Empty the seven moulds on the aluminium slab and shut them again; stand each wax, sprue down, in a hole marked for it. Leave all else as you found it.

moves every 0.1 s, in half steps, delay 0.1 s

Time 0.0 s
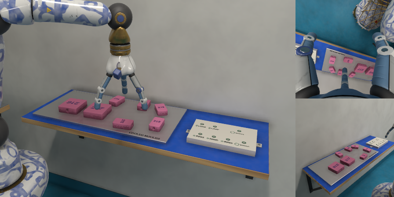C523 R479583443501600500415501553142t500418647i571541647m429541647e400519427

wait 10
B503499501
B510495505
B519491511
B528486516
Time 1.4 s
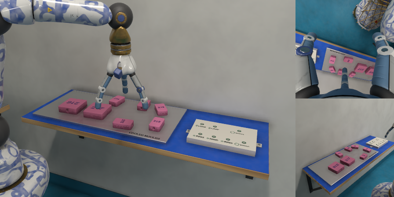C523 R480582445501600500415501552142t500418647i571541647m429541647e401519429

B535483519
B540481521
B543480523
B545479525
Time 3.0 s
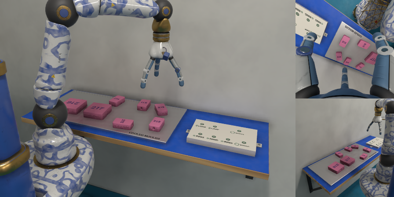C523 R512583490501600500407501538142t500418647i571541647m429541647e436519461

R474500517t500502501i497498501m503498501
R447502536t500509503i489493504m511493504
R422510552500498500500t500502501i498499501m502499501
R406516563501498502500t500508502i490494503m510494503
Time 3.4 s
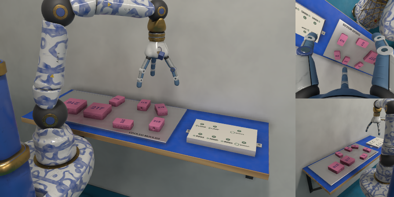C523 R506583493501600500407501538140t500421648i568539648m432539648e432518461

R398522568501498504500t500497498i504503498m496503498
R394524569501496504500t500501500i497499500m503499500
R394526569t500495498i506504497m494504497
R394528569500496504500
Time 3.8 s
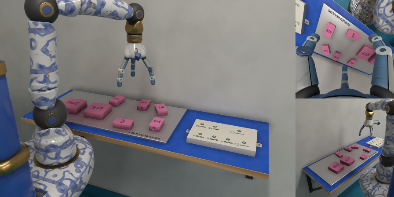C523 R484588508500600501407500536134t500423648i564537649m436537649e421517459

R394530569
R396532569501498504500
R396534569503496503500
R397534571501496504500
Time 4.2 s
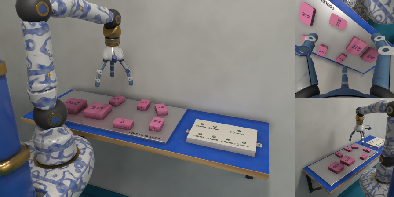C523 R461594522499600500406499534141t500421647i568539647m432539647e416517458

R397536571501496504500i501500500m499500500
R397540571
R396544569501498504500
R400546567501498504500
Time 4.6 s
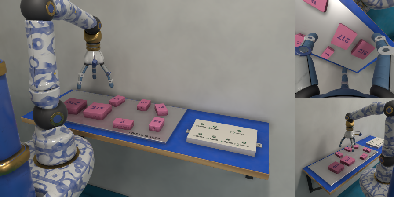C523 R439603537498600500405498531142t500420647i569540647m431540647e419517463

R403554566503498503500
R412558560503498503500e540518568
R432558546e536522565
R454556531501498504500
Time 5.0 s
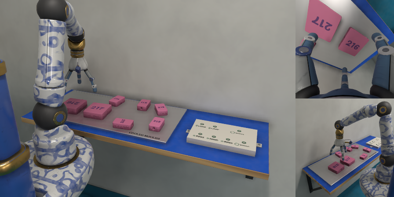C523 R420612549497600501405497530142t500420647i569540647m431540647e426520476

R476534516
R494512507
hold
R502500499
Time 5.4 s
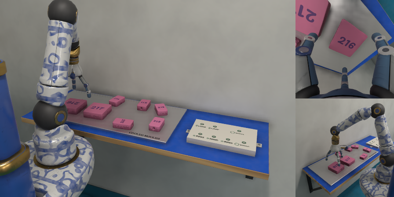C523 R412622555495600501404495529142t500420647i569540647m431540647e430523484

R500496500501500497500
R491482499496502484500
R483472500490502469500
R477488501487502460500
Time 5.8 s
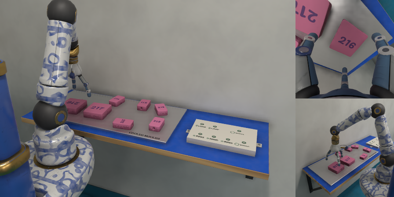C523 R411620555500600500404500530142t500420647i569540647m431540647e428523484

R478510500487502462500
R486514501492502475500
hold
hold
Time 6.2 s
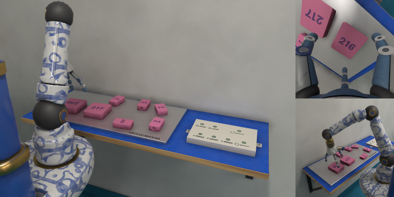C523 R408620555524597492408525530142t500420647i569540647m431540647e423526493

hold
R499524498
R501548497
R500552500
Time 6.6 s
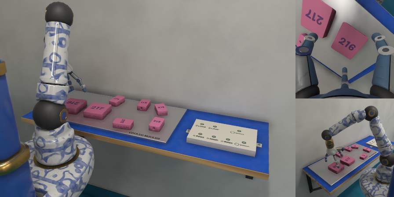C523 R408622554525597492408526530142t500420647i569540647m431540647e423526494

R500542500
R499530498
R500516500
R500508500
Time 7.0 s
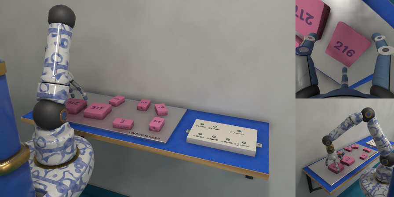C523 R408631554525597492408526530142t500420647i569540647m431540647e424529498

hold
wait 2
Rt500506500i495498500m505498500
R500498500499500498500t500511500i491495500m509495500
Rt500511500i490494500m510495500
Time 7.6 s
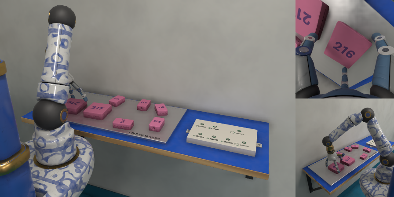C523 R408632554525597492408526530142t500421647i569540647m431540647e424529499

R500500500500500500500t500508499i491495499m509495499
Rt500506500i502501500m500500499
Rt500504500m498501500
Rt500498501i490495502m509495502
